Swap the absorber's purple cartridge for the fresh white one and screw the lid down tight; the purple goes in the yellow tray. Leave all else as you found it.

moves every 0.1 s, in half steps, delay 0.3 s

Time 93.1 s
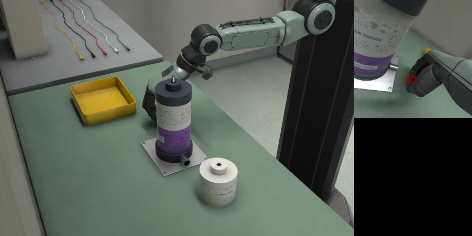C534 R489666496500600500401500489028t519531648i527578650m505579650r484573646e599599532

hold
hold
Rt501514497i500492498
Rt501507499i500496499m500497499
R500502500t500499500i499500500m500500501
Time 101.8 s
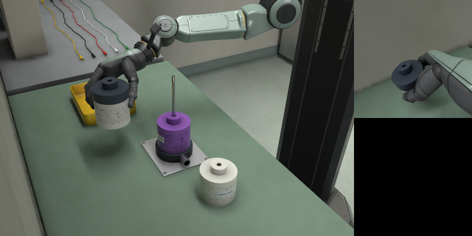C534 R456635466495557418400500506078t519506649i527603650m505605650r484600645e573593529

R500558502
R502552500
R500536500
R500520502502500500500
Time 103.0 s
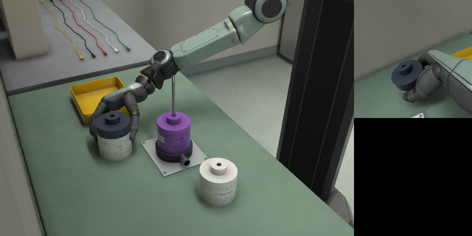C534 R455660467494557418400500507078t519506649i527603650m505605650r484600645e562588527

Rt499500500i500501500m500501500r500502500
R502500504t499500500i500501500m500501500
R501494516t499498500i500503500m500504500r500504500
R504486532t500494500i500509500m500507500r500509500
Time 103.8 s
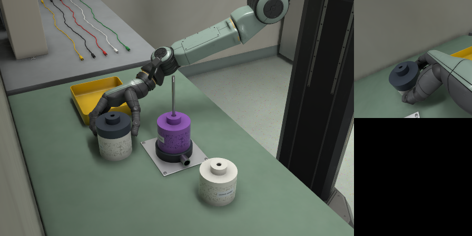C534 R455658470494557418400500507089t519501649i527608650m505610650r484606645e564589528

R578478536
R591484518
R598490503
R595494489
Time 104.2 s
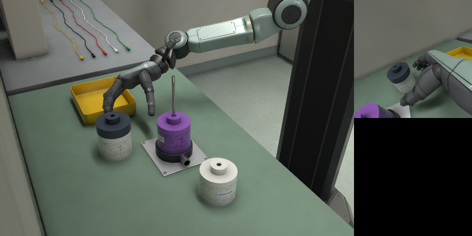C534 R467651485494558419400500507106t519493649i527619650m505619650r484619646e580595534

R582498474
R565502460
R546506451
R528508448
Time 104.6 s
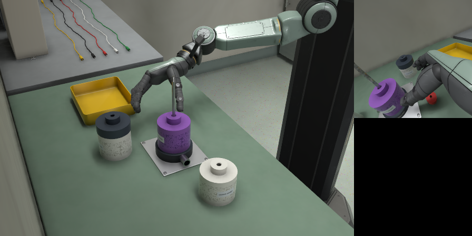C534 R487649485494558419400500508106t520493649i527618650m505619650r484619646e602599535

R514506451
R505508454
R501508458
R499506462
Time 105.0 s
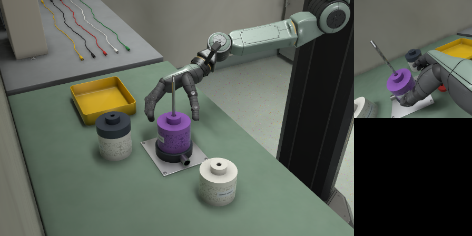C534 R496650474494558418400500507106t520493649i527618650m505619650r484619646e612599535

R498504474
R499500488
R500500496
hold
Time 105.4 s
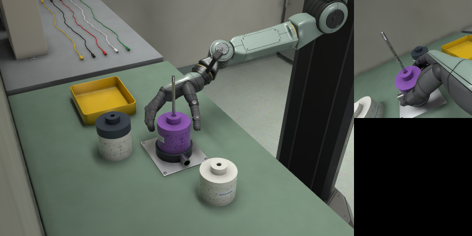C534 R496651465494557418400500507106t520493649i527618650m505619650r484619646e610599535

hold
Rt500501500
R500502500t500505500i500496500m500496500r500496500
Rt500506500i500495500r500495500
Rt500505500i500496500m500496500
Rt500505500i500496500m500495500r500495500
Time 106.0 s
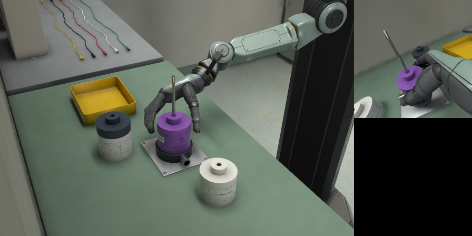C534 R496652464494557418400500507105t520494649i527618650m505619650r484619646e609599535

Rt500505500i500496500r500495500
Rt500505500i500496500m500495500r500495500
Rt500505500i500496500m500495500r500495500
Rt500505500i500495500m500495500r500495500
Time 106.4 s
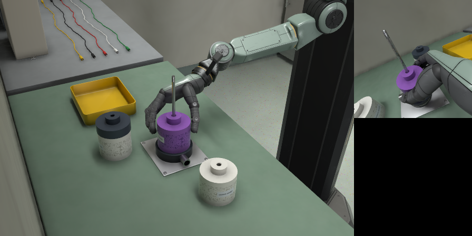C534 R496652464494557418400500507094t520500649i527613650m505614650r484614646e609599535

Rt500499500i500495500m500495500r500495500
Rt500499500i500495500m500500499r500495500
Rt500501500i500501500r500496500
Rt500514500i500496500m500498500
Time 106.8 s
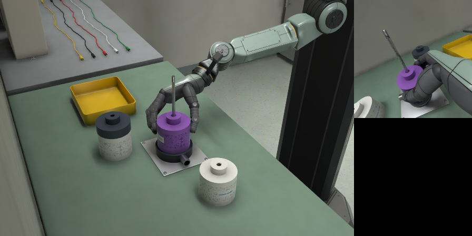C534 R496652464494557418400500507083t520505649i527607650m505608650r484607645e609599535

Rt501525499i500490500m500494500
Rt501531498i500484500m500491500r500496500
hold
Rt501529497i499482499m500489499r500495500
Rt501530497
R500498500
R500488500r501495500
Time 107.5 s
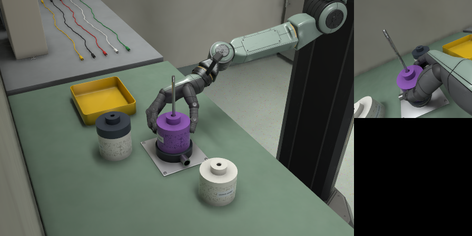C534 R496652464494557418400500507079t520508649i527604650m505607650r484603646e609599535

R500472500
R498444500
R500420502
R500402502
R502394500
